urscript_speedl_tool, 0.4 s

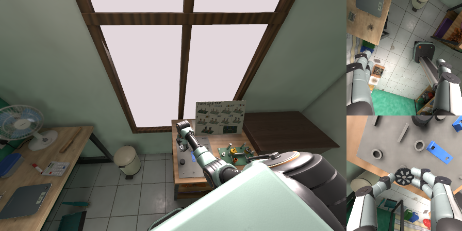R 67 796 439, 2 100 -2, 62 -3 -78, 31, tips 0 -26 146, 12 21 146, -12 23 147. L -553 341 26, 0 100 2, 90 -1 43, 126, tips 0 75 145, 12 -74 147, -12 -74 147. Base. Head -26 46. Camera 862, 0 72 70, 100 0 0

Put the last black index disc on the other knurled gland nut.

speedl(in_tool([0.122, 0.121, -0.022, 0.00, 0.00, 0.00]), a=5) # right
rq_move(222) # right
set_thumb([0.000, 0.000, 0.000]) # right
set_index([0.000, 0.000, 0.000]) # right
set_middle([0.000, 0.000, 0.000]) # right
speedl(in_tool([0.000, 0.000, 0.000, 0.00, 0.00, 0.00]), a=5) # left
rq_move(0) # left
set_thumb([0.000, 0.000, 0.000]) # left
set_index([0.000, 0.000, 0.000]) # left
set_middle([0.000, 0.000, 0.000]) # left
set_base([0.000, 0.000, 0.000])
set_head([0.00, 0.00])
